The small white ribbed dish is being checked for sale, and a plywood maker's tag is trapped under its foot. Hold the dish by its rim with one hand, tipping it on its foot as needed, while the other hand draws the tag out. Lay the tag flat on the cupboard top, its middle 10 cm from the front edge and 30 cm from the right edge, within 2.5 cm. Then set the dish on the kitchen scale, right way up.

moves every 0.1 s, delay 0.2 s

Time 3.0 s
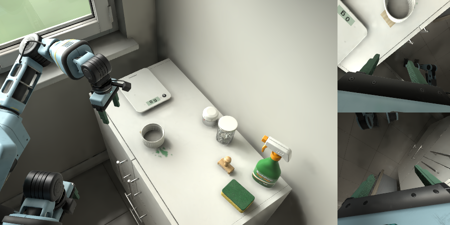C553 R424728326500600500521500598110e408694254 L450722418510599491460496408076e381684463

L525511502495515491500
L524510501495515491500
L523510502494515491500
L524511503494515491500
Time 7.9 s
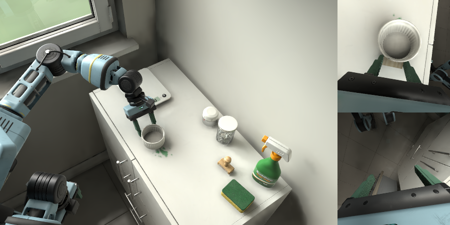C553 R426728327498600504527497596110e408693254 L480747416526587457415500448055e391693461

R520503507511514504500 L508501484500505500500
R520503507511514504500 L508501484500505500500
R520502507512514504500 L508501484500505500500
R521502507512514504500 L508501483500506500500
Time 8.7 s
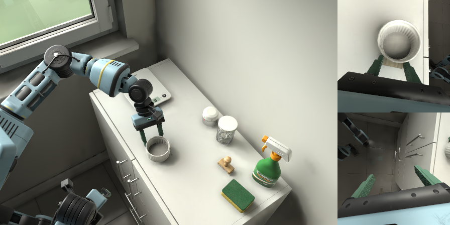C553 R444730333496592540568473568110e408703249 L487747402519587454407500462055e404686451

R522501507512514504500 L508501483500505500500
R522502506512514504500 L508500484500505500500
R522502506511514504500 L508500484500505500500
R522501506511515504500 L509500484500506500500
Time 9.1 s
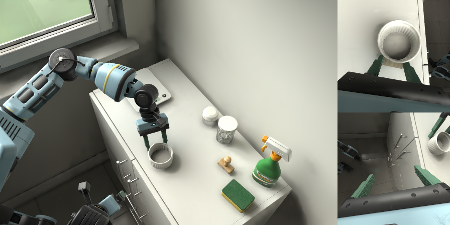C553 R453731336500584554581468550110e408708248 L490747395516587453405500468055e409686447

R522501506511515504500 L508500484500505500500
R522501506511514504500 L508500484500505500500
R522502506511514504500 L508500484500505500500
R522501505512515504500 L508500484499505500500
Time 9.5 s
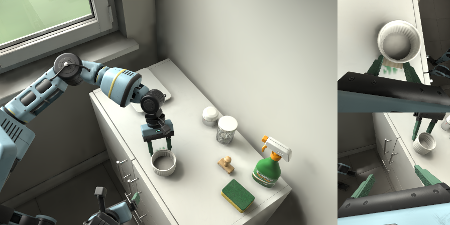C553 R464732339510573568592467522110e408714248 L493747388511587452403500477055e416686439

R522501505512515504500 L508500485499505500500e512508489
R523501505511514504500 L508500485500505500500
R523501505511514504500 L508500484500505500500
R522501504511514504500 L507500484500505500500e512510487
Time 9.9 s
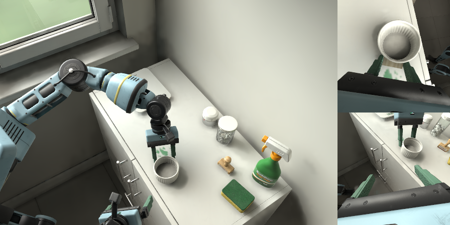C553 R472732340520563575596471499110e408718248 L496747382508587451401500484055e420687435

R523501504511515504500 L508500484500505500500e510512488
R523501505511515504500 L508500485500505499500e510511488
R523501505511514503500 L508500484500505500500e510508484
R522503504511514504500 L508500484500505500500e511509483
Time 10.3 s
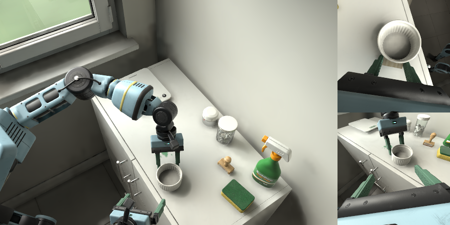C553 R482732342534552579594479474110e408722249 L500747375504587450400500492055e425691429

R523501503512514504500 L508500484499505500500e512509482
R522501503511514504500 L508500485499505500500e510509481
R521502503510514504500 L507500486500505500500e509509481
R517500502508511502500 L505500489e507507486
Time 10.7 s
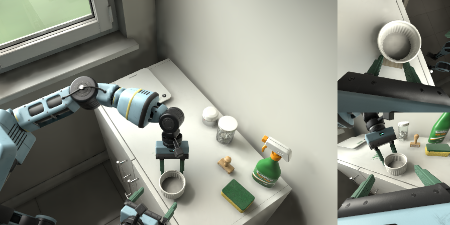C553 R493733344549540578586493449110e408727253 L503748367500586450400500500055e431696419

R511500501506507501500 L503500493500502500500e504505491
L502500497
hold
hold
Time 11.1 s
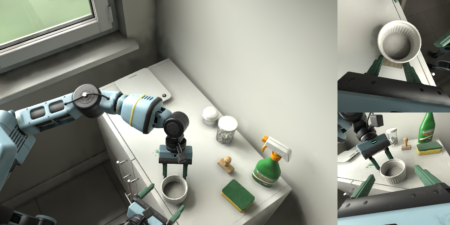C553 R498734345557534575580500439110e408728256 L505748364497587450400500504055e433698414

R500500500
R501501501
R504503505
R507506510500501501500
R510509516
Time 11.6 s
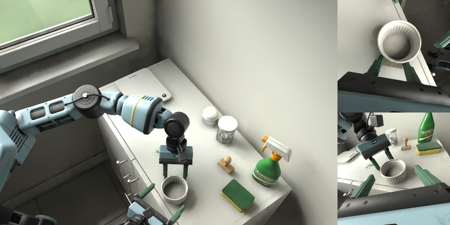C553 R499734345557534575580500439110e408728257 L505748364498587450400500504055e433698414

R511510519500500500500
R510510517
R508508513
R504504507
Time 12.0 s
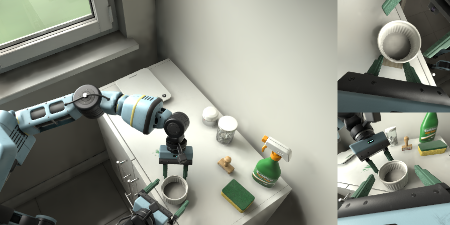C553 R503738352557534575579501439110e409727269 L505748364498587450400500504055e433698414

hold
hold
R500500500500500500460
R500500500500500500460
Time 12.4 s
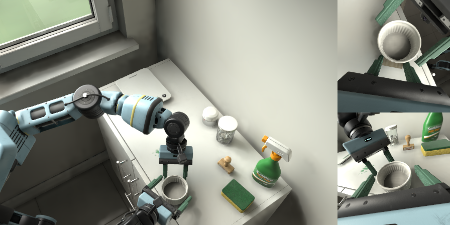C553 R505739355557534575579501439110e409727272 L505748364498587450400500504055e433698414

R500500500500500500460
R500500500500500500460
R500500500500500500490
R500500500500500500490
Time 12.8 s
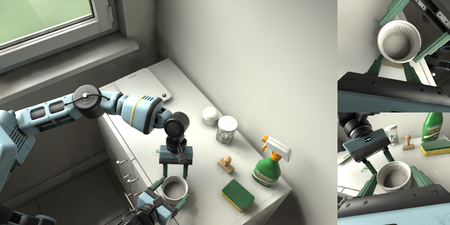C553 R505739355557534575579501439089e409727272 L505748364498587450400500504055e433698414

R500500500500500500490
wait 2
R500499499503500500500
R500498497507500500500
R500497495511500500500
R501497494513500499500
R501498494512501499500
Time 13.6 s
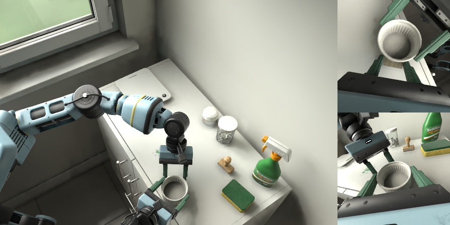C553 R505738354557527578580506440089e408731271 L505748364497587450400500504055e433698414

R500498496510501500500 L500500501
R500499498 L500500506
R500500499 L500500515
R500500500500500500500 L499500526
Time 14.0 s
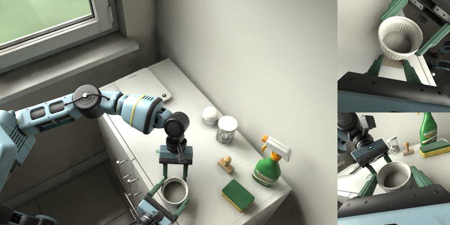C553 R505738352558515580579514440089e406737270 L505748365497587450400500504055e433698415

L497500532
L496500535
L495500535
R500501502496500500500 L495500528
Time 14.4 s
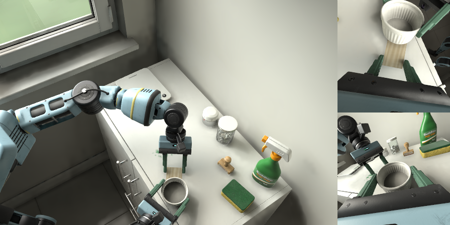C553 R505738352558515580579514440089e406737270 L504748378498587450400500504055e430698422

R500502504492500501500 L496500519
R500503505489500501500 L498500509
R500504505487500500500 L500500503
R500503505488500500500
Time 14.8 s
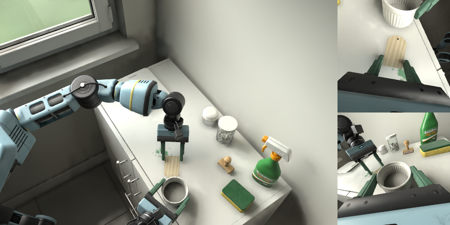C553 R505739353558524578579508439089e408732270 L503747387498587450400500504055e428699426

R500502503491500500500
hold
hold
hold
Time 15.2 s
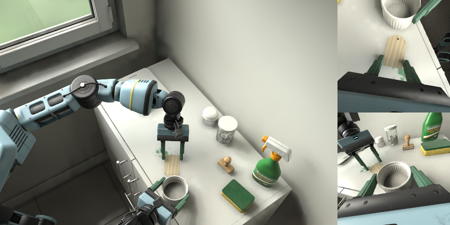C553 R505740355557534574579500439089e409727272 L503747387497587450400500504055e428699426

R500500500500500500519 L500500500500500500515
hold
hold
R500501500
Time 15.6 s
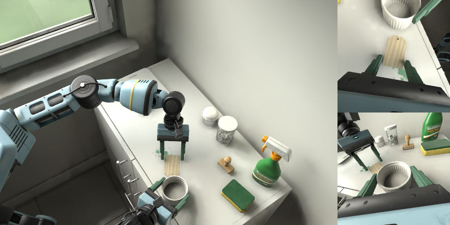C553 R505740355557534574579500439103e409727272 L503747387497587450400500504070e428699426

hold
hold
R498498497 L500495500
R494494492 L500485500
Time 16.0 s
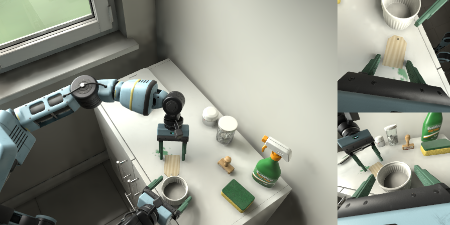C553 R505740355557534574579500439108e409727272 L503748387497587450400500504070e428699426

R488488483 L498474495501500499500
R480483474 L495466486504501498500
R475480467 L492470473508501498500
R473479465 L489484459511501497500
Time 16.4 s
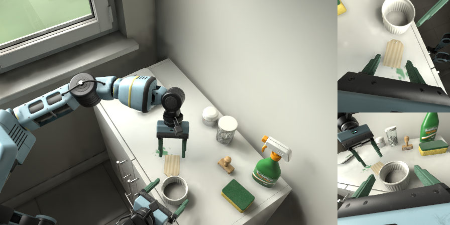C553 R500735348558534574579500438108e409727259 L502738384499588452400501505070e427693425

R473480465 L487496452513501496500
R473480465 L486499451513501496500
R477483470 L488499457512501497500
R484488479 L492499469509501498500
